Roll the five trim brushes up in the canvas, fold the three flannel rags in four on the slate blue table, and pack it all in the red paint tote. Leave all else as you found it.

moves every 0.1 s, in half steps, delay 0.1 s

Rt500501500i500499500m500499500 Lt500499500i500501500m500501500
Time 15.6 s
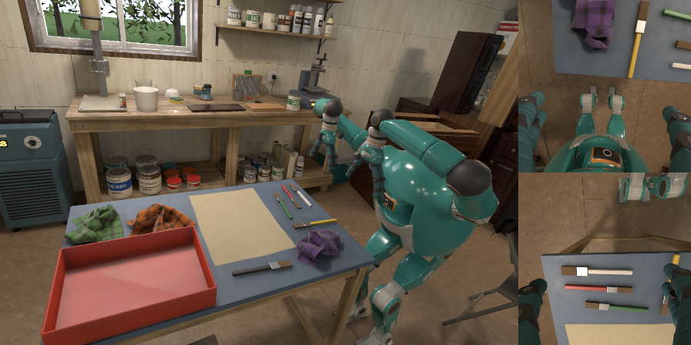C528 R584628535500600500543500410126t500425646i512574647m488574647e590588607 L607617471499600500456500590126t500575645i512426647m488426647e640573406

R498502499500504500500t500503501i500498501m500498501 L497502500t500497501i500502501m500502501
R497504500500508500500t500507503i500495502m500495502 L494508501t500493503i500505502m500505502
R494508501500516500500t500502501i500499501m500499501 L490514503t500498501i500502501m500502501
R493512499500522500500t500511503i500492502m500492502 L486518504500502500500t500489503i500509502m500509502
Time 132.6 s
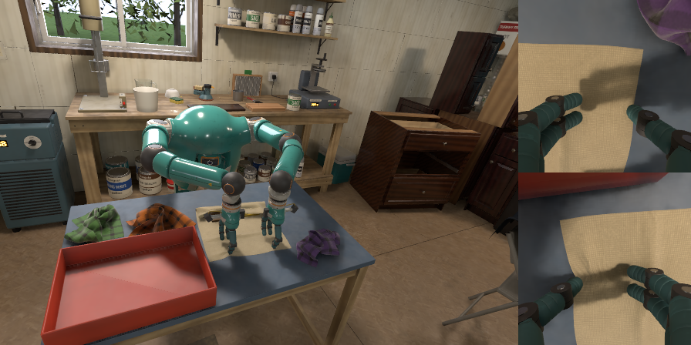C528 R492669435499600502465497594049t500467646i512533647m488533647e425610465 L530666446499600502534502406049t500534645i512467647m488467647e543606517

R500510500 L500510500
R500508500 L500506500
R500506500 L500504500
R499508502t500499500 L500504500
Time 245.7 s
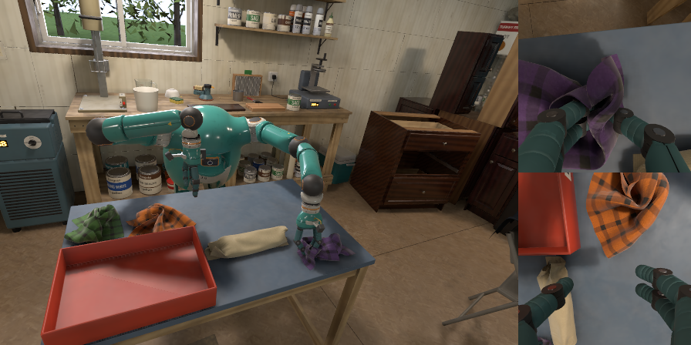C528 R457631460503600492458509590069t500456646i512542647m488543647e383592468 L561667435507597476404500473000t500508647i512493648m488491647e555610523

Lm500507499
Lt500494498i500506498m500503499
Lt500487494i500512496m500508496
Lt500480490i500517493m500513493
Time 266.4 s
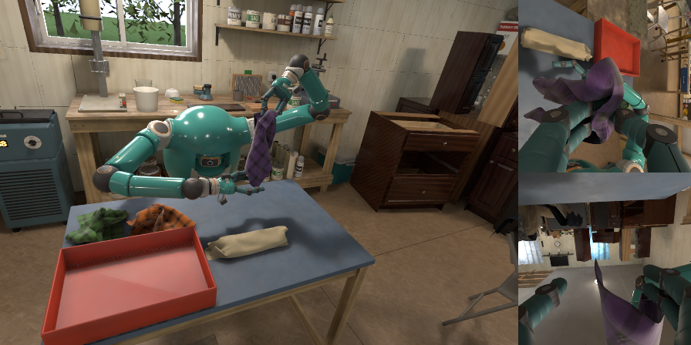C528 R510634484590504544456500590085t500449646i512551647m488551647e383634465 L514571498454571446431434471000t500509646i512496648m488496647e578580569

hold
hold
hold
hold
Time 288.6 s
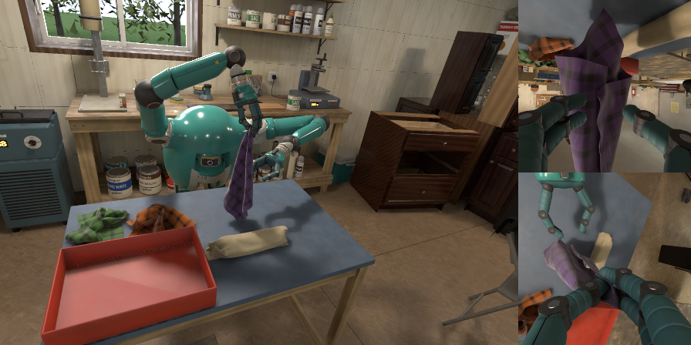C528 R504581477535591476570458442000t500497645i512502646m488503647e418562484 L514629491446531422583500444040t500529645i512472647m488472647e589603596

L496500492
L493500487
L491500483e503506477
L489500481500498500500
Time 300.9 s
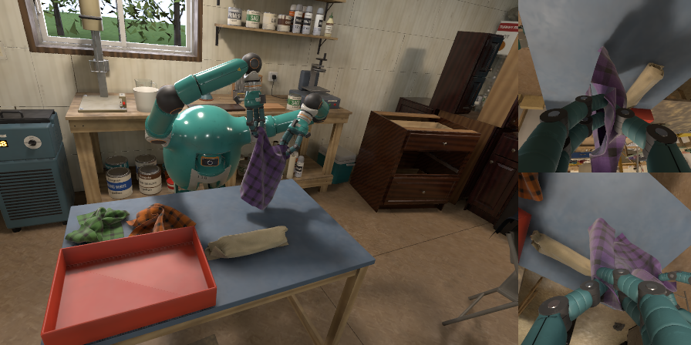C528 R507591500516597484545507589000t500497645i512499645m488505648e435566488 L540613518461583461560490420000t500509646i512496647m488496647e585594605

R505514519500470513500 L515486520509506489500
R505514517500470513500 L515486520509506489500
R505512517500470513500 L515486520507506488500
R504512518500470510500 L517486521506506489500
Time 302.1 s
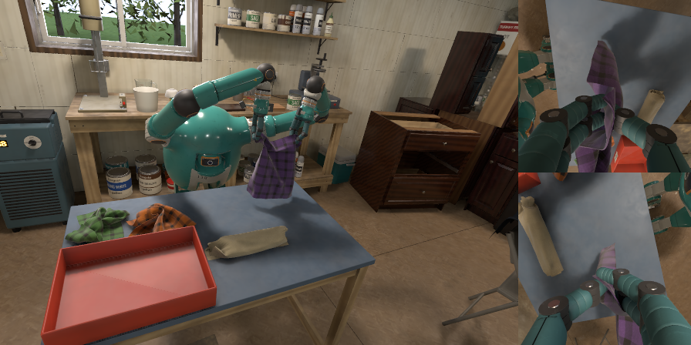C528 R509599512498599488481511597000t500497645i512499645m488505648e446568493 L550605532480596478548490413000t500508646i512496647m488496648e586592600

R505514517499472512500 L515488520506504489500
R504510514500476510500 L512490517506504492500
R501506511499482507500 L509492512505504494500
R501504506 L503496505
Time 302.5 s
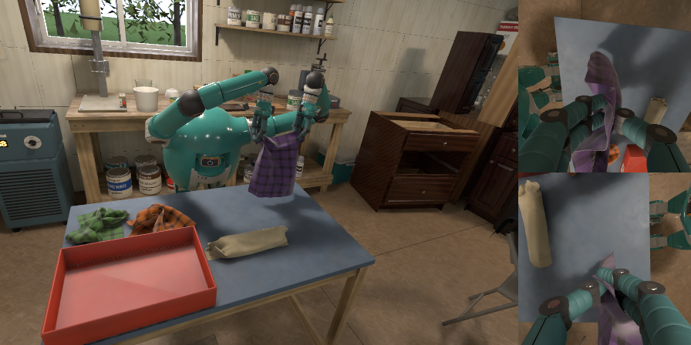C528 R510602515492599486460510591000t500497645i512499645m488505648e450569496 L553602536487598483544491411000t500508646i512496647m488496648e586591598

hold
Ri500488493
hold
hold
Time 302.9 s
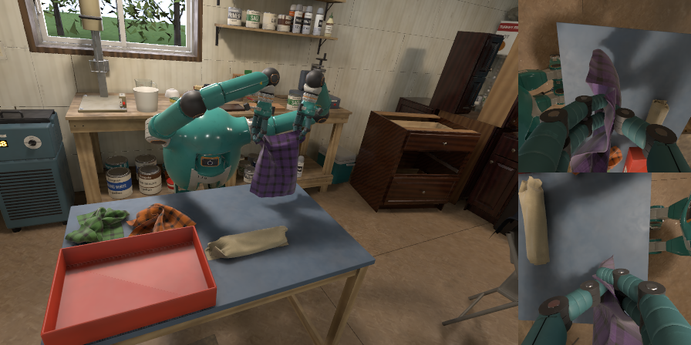C528 R510602516491599486457509590000t500497645i512499645m488505648e451569497 L554601537488598484543491410000t500508646i512496647m488496648e586591597

hold
hold
hold
hold
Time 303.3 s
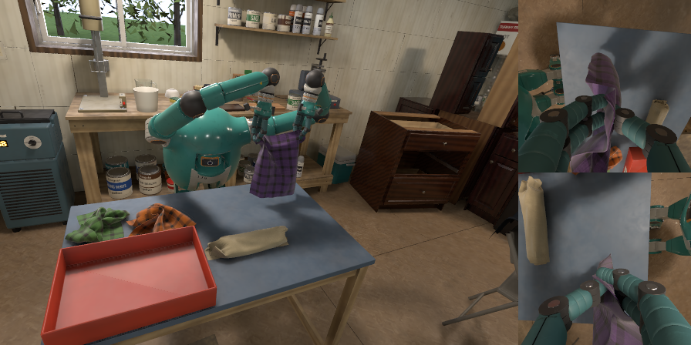C528 R510602516491599486457509590000t500497645i512499645m488505648e451569497 L554601537488598484543491410000t500508646i512496647m488496648e586591597

hold
hold
hold
hold
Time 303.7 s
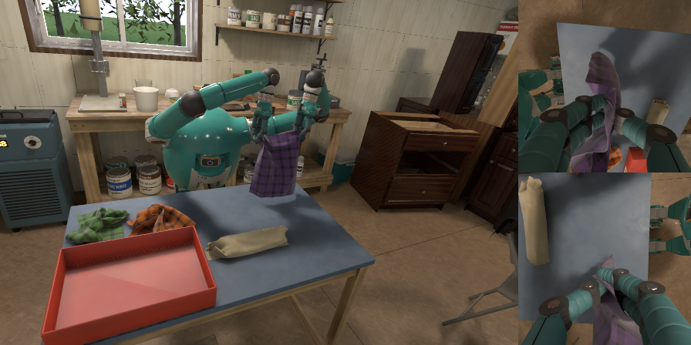C528 R510602516491599486457509590000t500497645i512499645m488505648e451569497 L554601537488598484543491410000t500508646i512496647m488496648e586591597

hold
hold
hold
hold
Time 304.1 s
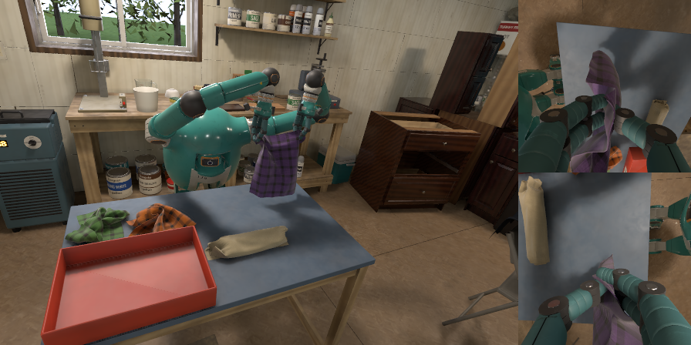C528 R510602516491599486457509590000t500497645i512499645m488505648e451569497 L554601537488598484543491410000t500508646i512496647m488496648e586591597

hold
hold
hold
hold
R501510496 L506506499502500494500
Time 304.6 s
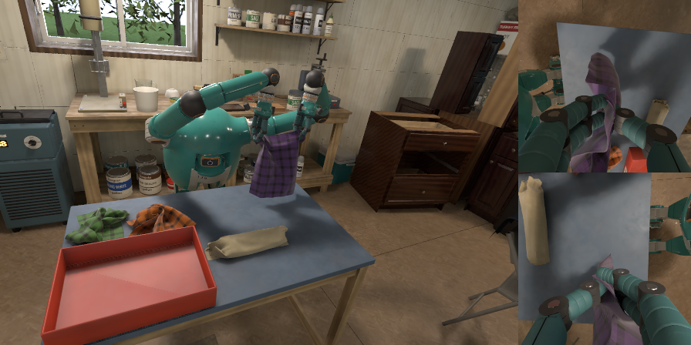C528 R510602516491599486457509590000t500497645i512499645m488505648e451569497 L554601537488598484543491410000t500508646i512496647m488496648e586591597

R505520491499500502500 L512516497506498487500e500496497
R505530484498500503500e500502497 L519528492509498479500e497488498
R508536481498500503500e497498498 L524534489510498475500e495484496
R509540476498500503500e501506493 L524536486509498476500e497490490
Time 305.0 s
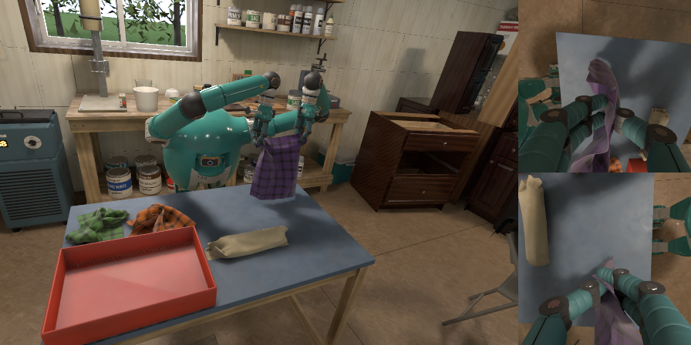C528 R511606514490598485457510590000t500497645i512499645m488505648e451570496 L557605536497599488543491410000t500508646i512496647m488496648e585590597

R511540473500500503500e506518489 L522536482509498482500e500496484
R514538470505500504500e508526486 L519540476510498490500
R514536470508500503500e508526486 L517538472508500499500
R514534470508500503500 L516538470508500503500
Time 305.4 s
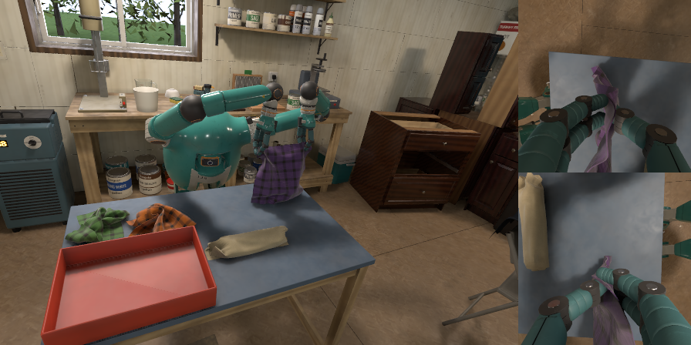C528 R513615508488598485457508590000t500497645i512499645m488505648e452574494 L562613532510599496544492410000t500508646i512496647m488496648e585589594

R514536470508498503500 L515536468508500503500
R515536468508498503500 L514536470508500503500
R515536468506500502500 L514536470506500502500
R515534468506500502500 L515536468505500504500
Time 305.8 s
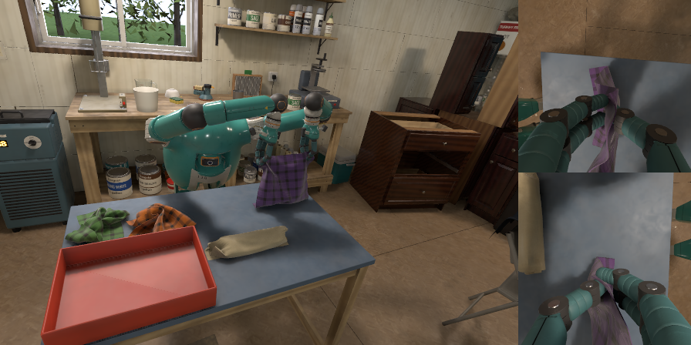C528 R516623502485598491456501590000t500497645i512499645m488505648e454580491 L565621526507600502544499410000t500508646i512496647m488496648e586590589

R514534470506500502500 L515536468505500504500
R514534470506500502500 L515536468506500502500
R515534468505500504500 L515534468506500502500
R515534468505500504500 L515534468506500502500
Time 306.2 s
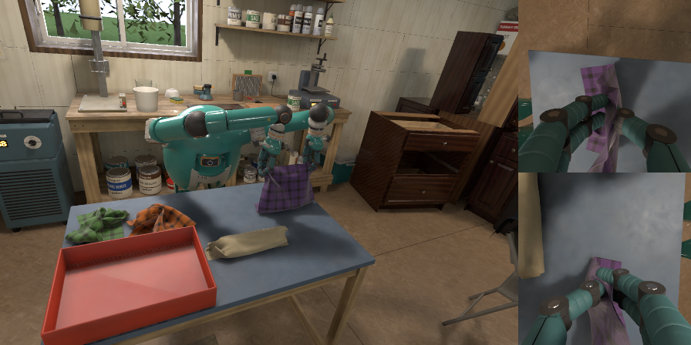C528 R519630495483598496457496590000t500497645i512499645m488505648e456586490 L568629519505600506544504410000t500508646i512496647m488496648e586592583

R516534470506500502500 L514536470506500502500
R516534467504500501500 L515536468505500504500
R515532468504500501500 L516534467503500502500
R515532468506500502500 L516534467504500501500
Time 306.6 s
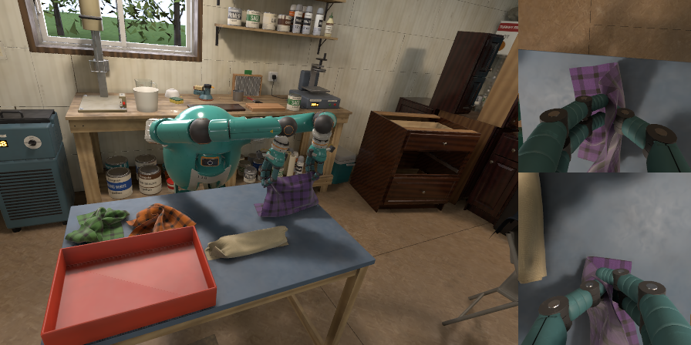C528 R523638488481598500457491590000t500497645i512499645m488505648e461593491 L572637511502599511544509410000t500508646i512496647m488496648e586595574

R516532467 L515534468504500501500
R517530465503498502500 L514532466503500502500
R516530467503500502500 L514530466503500502500
R515526471 L514528470
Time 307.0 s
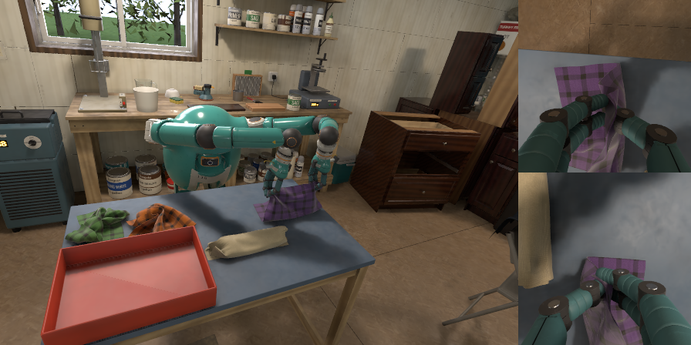C528 R526644481479598503457488589000t500497645i512499645m488505648e466598496 L575643505501599514544512411000t500508646i512496647m488496648e585598569

R509518479500500500500e546526564 L511524476503500500500
Re530516549 L511520480
L506510487502500501500
hold
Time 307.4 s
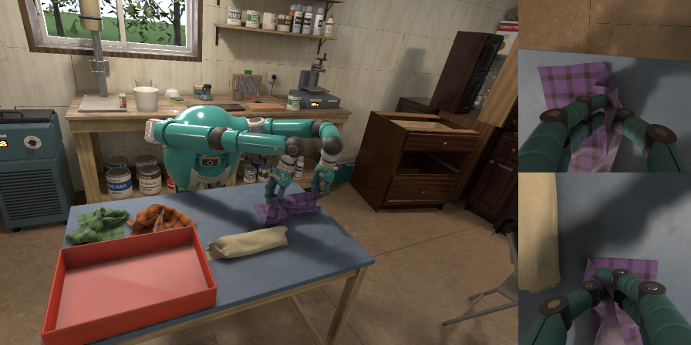C528 R528649477478598505457486589000t500497645i512499645m488505648e475603507 L578648499500599516543514411000t500508646i512496647m488496648e584600563

L500500500
hold
R500502500
hold
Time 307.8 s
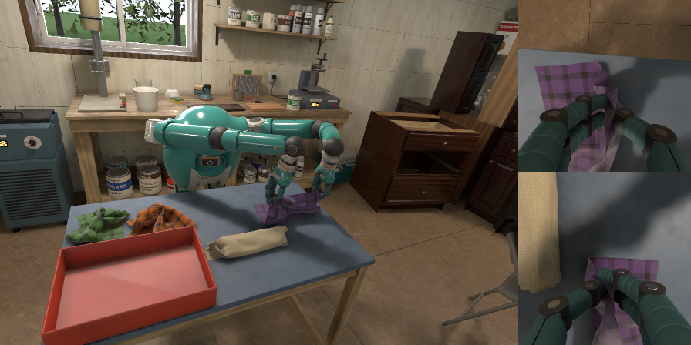C528 R528648477478598504457487589000t500497645i512499645m488505648e475603508 L578649499500599516543515411000t500508646i512496647m488496648e584600562

hold
hold
R501504496498500499500e479492463 L501504498497502498500
R501508493495500496500e455486434 L504508498491502495500
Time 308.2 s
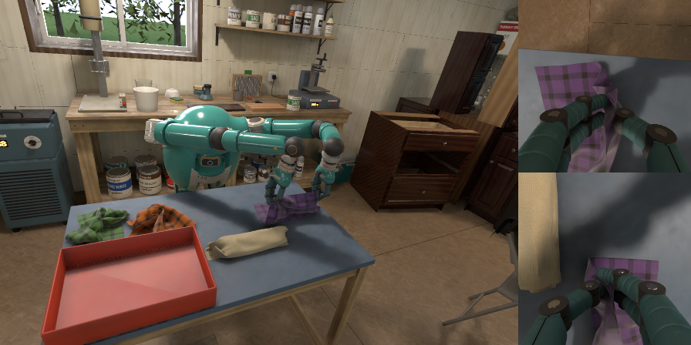C528 R528649477479598503457487589000t500497645i512499645m488505648e474603505 L578649499500599515543514411000t500508646i512496647m488496648e584600563

R498514486491500493500e451484430 L507514498487500494500
R500518487489500489500 L508516496483500492500
R500522487489500489500 L511520496483500492500
R501520486489500491500 L509518495483502492500
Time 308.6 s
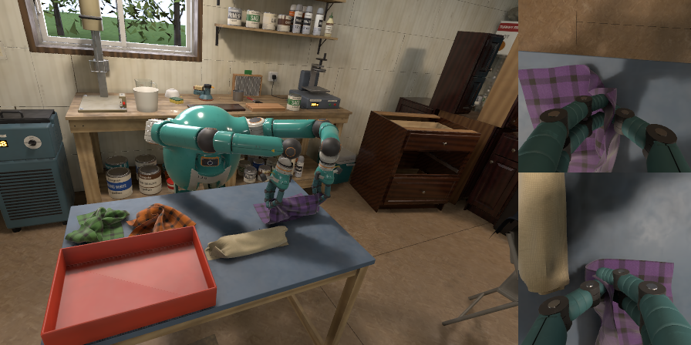C528 R528652474485599497457496590000t500498645i512499645m488505648e466600494 L580652498505600506543503410000t500508646i512496647m488496648e585601567

R502520484489500491500 L507518491485502493500
R505520484489500491500 L507516488487500494500e503498512
R505520484489500494500 L506516487488500496500
R505518484489500494500 L507514488491500495500
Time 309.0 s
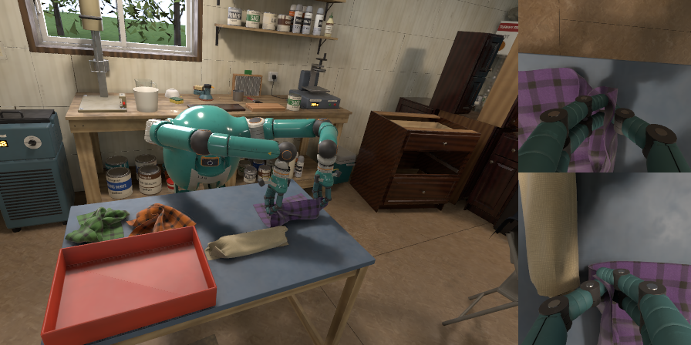C528 R529657471491599489457506590000t500498645i512499645m488505648e461601488 L582656495510599495543491410000t500508646i512496647m488496648e586601571

R508516483489500494500 L507516488491500495500
R508516483489500494500 L507516485491500495500
R507514488491500495500 L504514488492500497500
R504510488494500498500 L503510492494500498500
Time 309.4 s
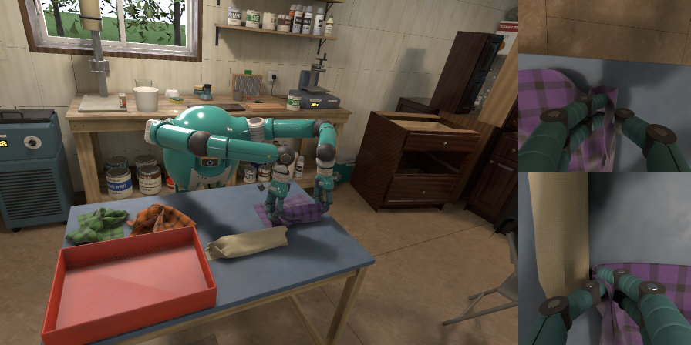C528 R531660467495598481457515589000t500498645i512499645m488505648e460602487 L583659492513598489542484411000t500508646i512496647m488496648e587602572

R502506494 L502504497
hold
hold
hold
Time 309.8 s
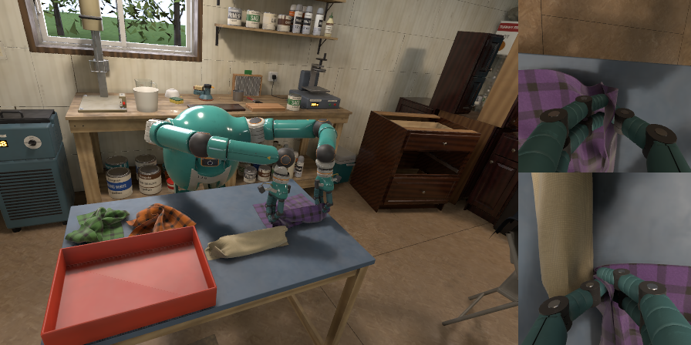C528 R531661466495598480457516589000t500498645i512499645m488505648e460603487 L584660492514598487542482411000t500508646i512496647m488496648e587603572

hold
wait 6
R501490498 L501492498
R500480497 L501480496503500500500
R500468497 L501468496
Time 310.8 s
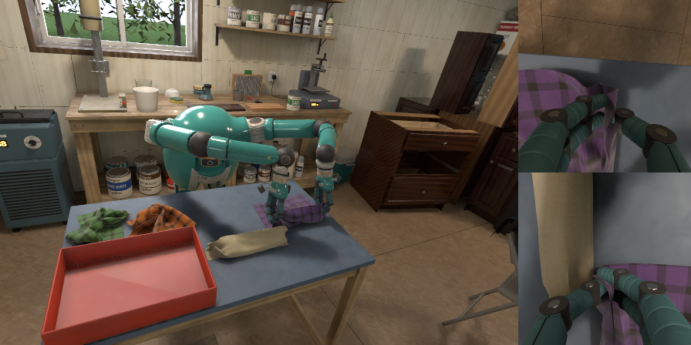C528 R531661466495598480457516589000t500498645i512499645m488505648e460602487 L584659491514598487542482411000t500508646i512496647m488496648e587603572

R501460496502500501500 L501460496504500498500
R504454495503500502500 L502454494504500498500
R504456495 L502454494504498498500
R503456492502498501500 L503456492
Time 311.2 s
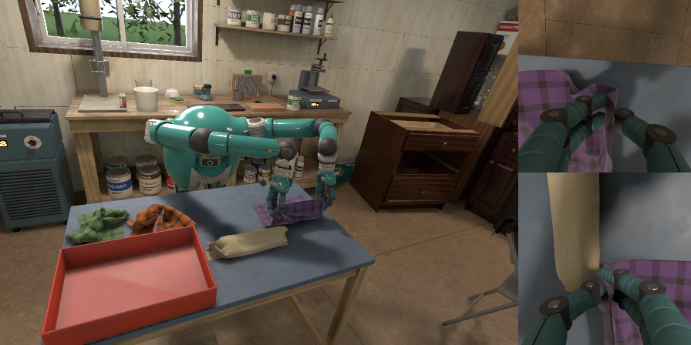C528 R532652465494598481457515589000t500498645i512499645m488505648e462599489 L584651490515598489542484411000t500508646i512496647m488496648e586600569

R503456492 L503456492501500498500
R503456492498500499500 L503456492
R505456491 L503458490498500499500
R505458491 L503456490
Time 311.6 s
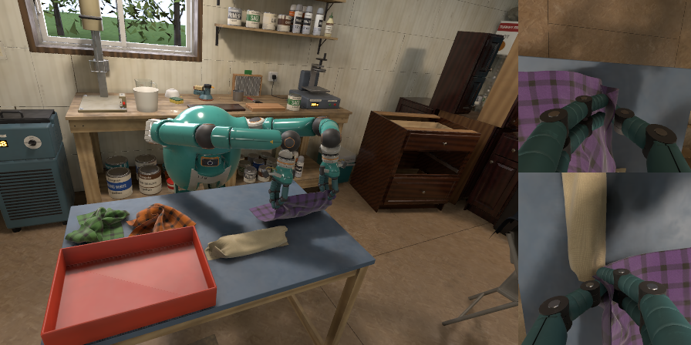C528 R533643463494598481457515589000t500498645i512499645m488505648e465596494 L585641489516598491543485411000t500508646i512496647m488496648e584598566

R506458489497500498500 L505458491498500499500
R505466491 L503466492497500498500
R501476496e535504559 L502476494e495486496
R500488500497500500500e528506545 L502488497
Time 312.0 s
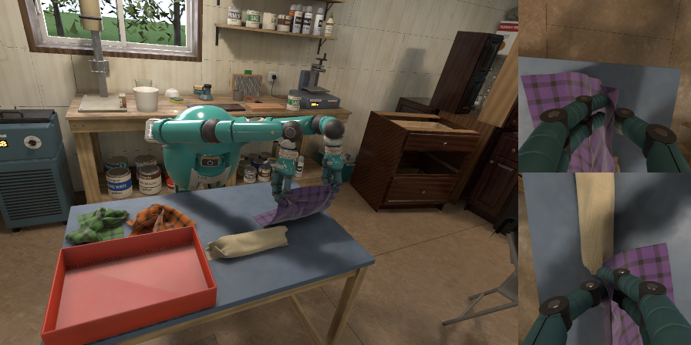C528 R533634461495598480457516589000t500498645i512499645m488505648e472595506 L586632487517598489542482411000t500508646i512496647m488496648e583594564

Re512502517 L501496498
hold
R501500498500500500500
hold
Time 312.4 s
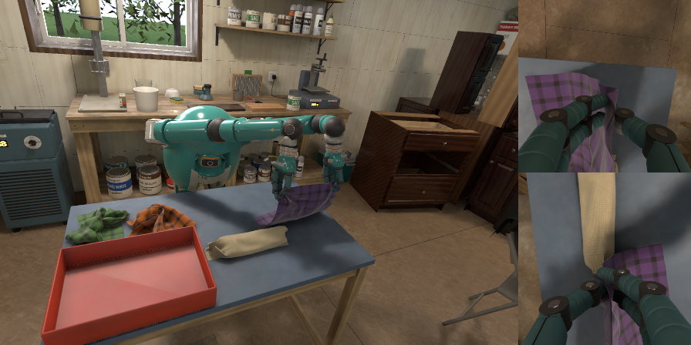C528 R533633461495598479457517589000t500498645i512499645m488505648e473595508 L586631486517598489542482411000t500508646i512496647m488496648e582594564

R500500500
hold
hold
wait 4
R499492504e478494470 L496492505
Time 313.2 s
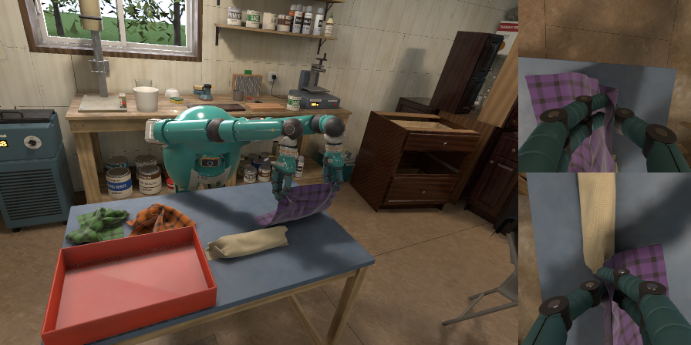C528 R534632461495598479457517589000t500498645i512499645m488505648e473595507 L586631486517598489542482411000t500508646i512496647m488496648e582594564

R494484511e459484445 L491482511499500502500
R485474516498500499500e452478439 L488472516496500502500
R479470524 L484466520496500502500
R477466525498500499500 L483462525498500503500
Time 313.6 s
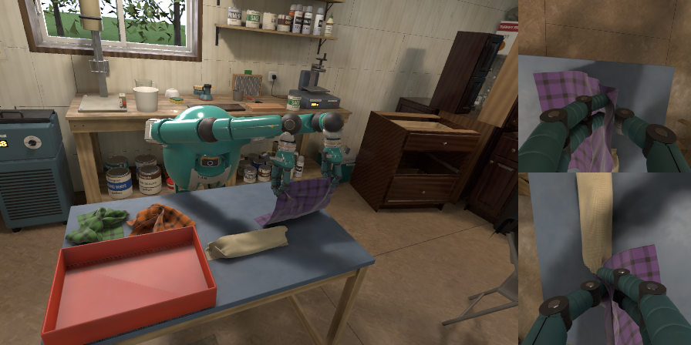C528 R531629463496597478457518589000t500498645i512499645m488505648e466592498 L584627489516598487542481411000t500508646i512496647m488496648e583593566

R479464527 L481458524498502503500
R479466527498500499500 L481462524498502503500
R479466527 L484462523498500503500
R480466528 L485464526496500505500
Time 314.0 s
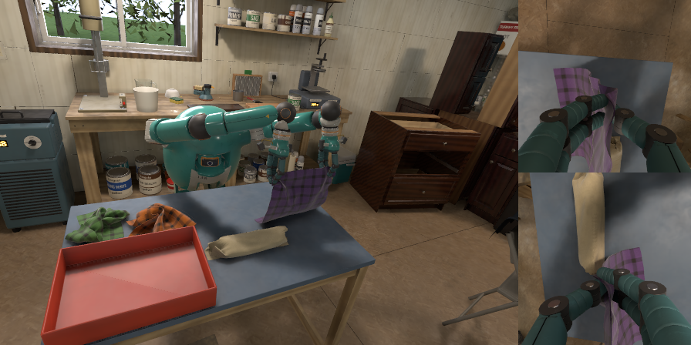C528 R526620470497597476458520588000t500498645i512500645m488505648e458587491 L579617495514598484542480412000t500508646i512496647m488496648e583590570

R482468529498500499500e478470495 L483466528495502503500
R482470532e476464499 L484466530495502503500
R480470532497500500500 L482466532496502505500
R481472534497500500500 L483470535496502505500
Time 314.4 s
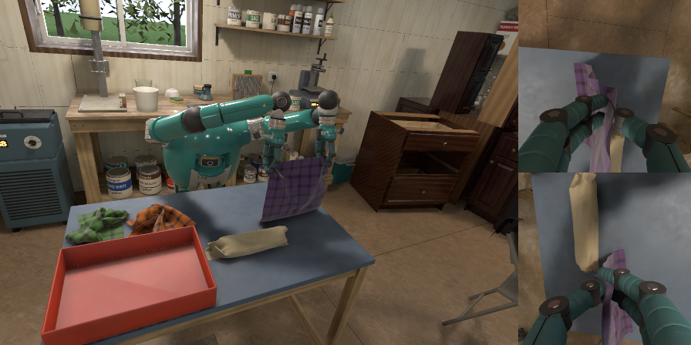C528 R522614476497597475458521588000t500498645i512500645m488505648e454581490 L576611500511597481542478412000t500508646i512496647m488496648e583589574

R483472535498500499500e482472504 L484472536493502505500
R483474535498500499500e479466507 L486474537495500506500
R481474536497500498500e481470505 L483474538495500506500
R483476538e483478505 L483476538495502503500
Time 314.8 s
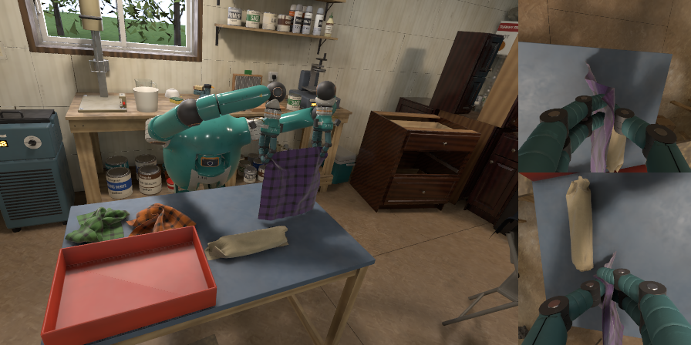C528 R518608483498596473458524588000t500498645i512500645m488505648e450575491 L572605508507597477542476412000t500508646i512496647m488496648e584588581

R482480539498500499500 L485480539496502505500
R481484541 L483482540496502505500
R481486541 L482484542496502505500
R481490541499500502500 L481488544
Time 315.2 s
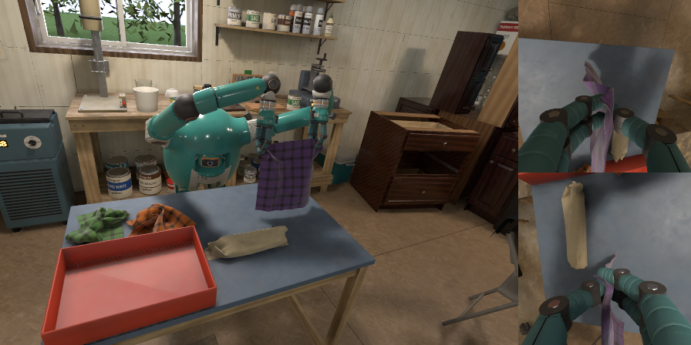C528 R514604492499596472458525587000t500498645i512500645m488505648e446571491 L568601517504596473541474413000t500508646i512496647m488496648e585588588

R481494544 L481494544
R479498542 L479498542
R479498542 L479498542
R479500542e489486504 L481500544499500502500
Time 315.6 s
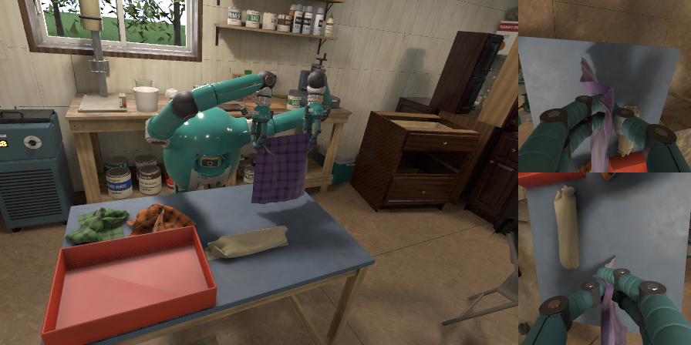C528 R509603502499596471458526587000t500498645i512500645m488505648e444569492 L563600527503596473541474413000t500508646i512496647m488496648e585589596

R479500542 L481500544
R481500544 L481500544
R481500544 L481500544
R479502542 L481500544
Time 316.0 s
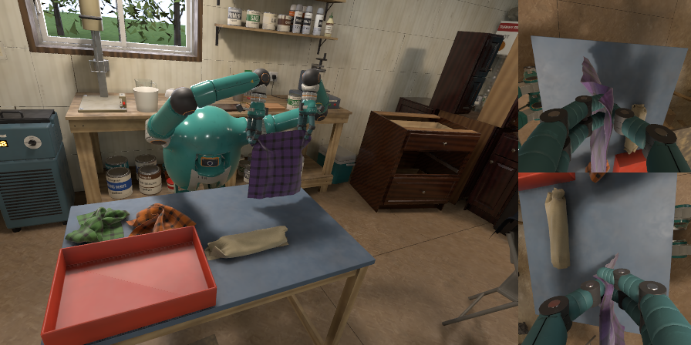C528 R505603510499596471458526587000t500498645i512500645m488505648e443567493 L559600535503596472541473413000t500508646i512496647m488496648e585590602

R479500542 L481500544
R481500544 L481500544
R481502544e496486512 L481500544
R484502533 L486500534
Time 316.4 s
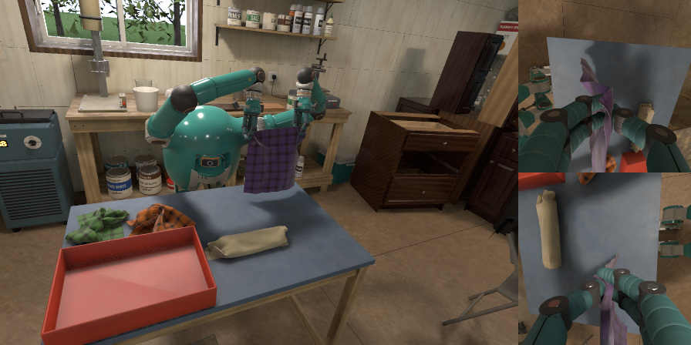C528 R500603521499596471458525587000t500498645i512500645m488505648e443564495 L554600546503596472542473413000t500508646i512496647m488496648e584592609

R487500523 L489498524
R493500512 L493500512
hold
hold
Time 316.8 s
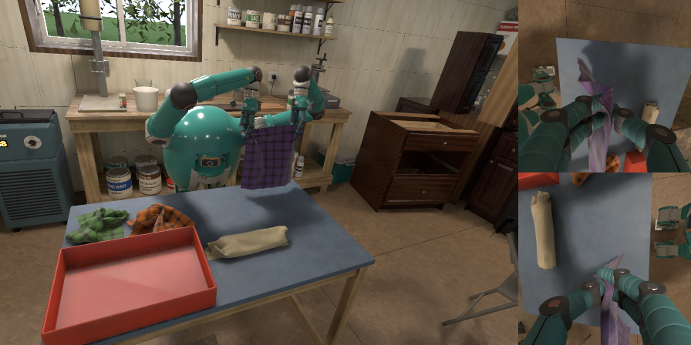C528 R499603524499596472458525587000t500498645i512500645m488505648e442563496 L553600549503596472542473413000t500508646i512496647m488496648e583592611

hold
hold
hold
hold
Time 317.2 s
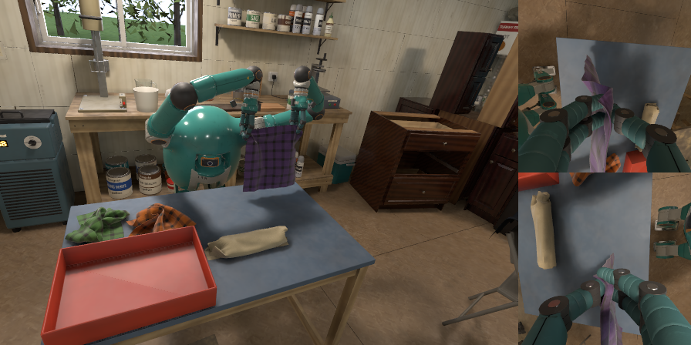C528 R499603524499596472458525587000t500498645i512500645m488505648e442563496 L553600549503596472542474413000t500508646i512496647m488496648e583592611

R504508495 L504508495
R505518491 L505516491502500501500
R507528485503500500500 L507526485504500501500
R509532479504500501500 L511534480506500499500
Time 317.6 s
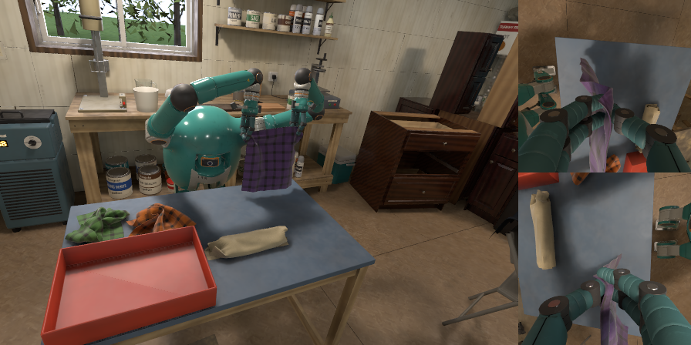C528 R499606523499596472458525587000t500498645i512500645m488505648e443564495 L553603548502596473542475413000t500508646i512496647m488496648e583593612

R513534474506498502500 L513536474506500499500
R514532473 L512532472506500499500
R515528468505500504500 L513526467507500498500
R514524466506500502500 L514524466508498496500
